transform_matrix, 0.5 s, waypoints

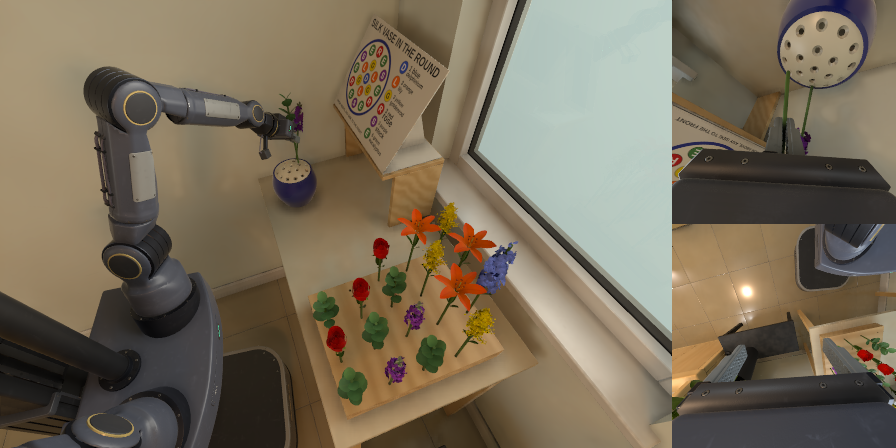R 282 -376 409, 0 0 -100, 0 100 0, 110. L 465 581 193, 50 44 -75, -81 54 -23, 5. Base. Camera 458 -298 806, 8 63 -77, 98 -20 -6
right matrix: -1.000 0.000 -0.001 0.282 0.000 1.000 0.001 -0.376 0.001 0.001 -1.000 0.409; gripper: 0.110
left matrix: -0.306 -0.809 0.502 0.465 -0.718 0.543 0.435 0.581 -0.625 -0.227 -0.747 0.193; gripper: 0.005
base: 0.000 0.000 0.000

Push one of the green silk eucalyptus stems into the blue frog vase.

right matrix: -1.000 0.000 -0.002 0.283 0.000 1.000 -0.001 -0.376 0.002 -0.001 -1.000 0.409
left matrix: -0.146 -0.926 0.348 0.427 -0.799 0.318 0.511 0.669 -0.584 -0.204 -0.786 0.160; gripper: 0.000
